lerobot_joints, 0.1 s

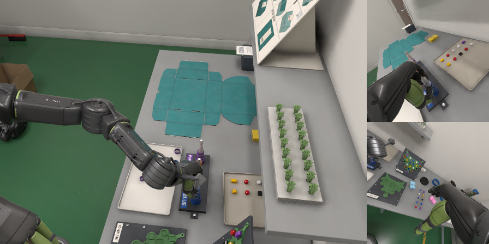R joints 120 36 -81 109 -94 96 -107, 445 -103 334, 0 0 -100, 100 0 0, 96, tips 15 -12 123, 21 106 124, 4 106 125, -13 107 122, -28 104 102. L joints 77 24 -73 61 32 -100 120, 661 282 75, 28 2 -96, -8 -100 -4, 8, tips 18 -29 107, 18 -61 109, 7 -44 69, -10 -41 61, -22 -40 55. Torso joints 348. Base. Camera 787 -288 913, -21 69 -69, 95 30 1
{"right_j1.pos": 120.0, "right_j2.pos": 36.1, "right_j3.pos": -81.3, "right_j4.pos": 109.4, "right_j5.pos": -93.9, "right_j6.pos": 96.2, "right_j7.pos": -107.4, "right_grip.pos": 100, "right_thumb_x.pos": 15.0, "right_thumb_y.pos": -12.0, "right_thumb_z.pos": 123.1, "right_index_x.pos": 21.1, "right_index_y.pos": 105.6, "right_index_z.pos": 124.2, "right_middle_x.pos": 4.0, "right_middle_y.pos": 106.3, "right_middle_z.pos": 125.3, "right_ring_x.pos": -12.5, "right_ring_y.pos": 106.7, "right_ring_z.pos": 121.6, "right_little_x.pos": -28.1, "right_little_y.pos": 104.4, "right_little_z.pos": 102.2, "left_j1.pos": 76.6, "left_j2.pos": 23.6, "left_j3.pos": -73.2, "left_j4.pos": 61.1, "left_j5.pos": 31.9, "left_j6.pos": -100.5, "left_j7.pos": 120.5, "left_grip.pos": 9, "left_thumb_x.pos": 17.8, "left_thumb_y.pos": -29.2, "left_thumb_z.pos": 107.1, "left_index_x.pos": 18.1, "left_index_y.pos": -61.3, "left_index_z.pos": 108.6, "left_middle_x.pos": 6.7, "left_middle_y.pos": -43.7, "left_middle_z.pos": 69.0, "left_ring_x.pos": -10.1, "left_ring_y.pos": -41.1, "left_ring_z.pos": 60.9, "left_little_x.pos": -21.8, "left_little_y.pos": -39.9, "left_little_z.pos": 55.0, "t1.pos": 347.8, "forward.pos": 0.0, "left.pos": 0.0, "turn_left.pos": 0.0}

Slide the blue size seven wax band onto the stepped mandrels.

{"right_j1.pos": 120.0, "right_j2.pos": 36.1, "right_j3.pos": -81.3, "right_j4.pos": 109.4, "right_j5.pos": -93.9, "right_j6.pos": 96.2, "right_j7.pos": -107.4, "right_grip.pos": 100, "right_thumb_x.pos": 14.9, "right_thumb_y.pos": -12.0, "right_thumb_z.pos": 123.1, "right_index_x.pos": 21.1, "right_index_y.pos": 105.6, "right_index_z.pos": 124.3, "right_middle_x.pos": 3.9, "right_middle_y.pos": 106.3, "right_middle_z.pos": 125.3, "right_ring_x.pos": -12.6, "right_ring_y.pos": 106.7, "right_ring_z.pos": 121.6, "right_little_x.pos": -28.1, "right_little_y.pos": 104.3, "right_little_z.pos": 102.2, "left_j1.pos": 76.2, "left_j2.pos": 24.5, "left_j3.pos": -73.1, "left_j4.pos": 63.1, "left_j5.pos": 32.0, "left_j6.pos": -101.3, "left_j7.pos": 121.1, "left_grip.pos": 10, "left_thumb_x.pos": 17.9, "left_thumb_y.pos": -27.2, "left_thumb_z.pos": 107.0, "left_index_x.pos": 18.1, "left_index_y.pos": -61.8, "left_index_z.pos": 108.6, "left_middle_x.pos": 6.7, "left_middle_y.pos": -43.7, "left_middle_z.pos": 68.9, "left_ring_x.pos": -10.2, "left_ring_y.pos": -41.2, "left_ring_z.pos": 60.8, "left_little_x.pos": -21.3, "left_little_y.pos": -39.3, "left_little_z.pos": 55.6, "t1.pos": 347.8, "forward.pos": 0.0, "left.pos": -0.1, "turn_left.pos": 0.0}
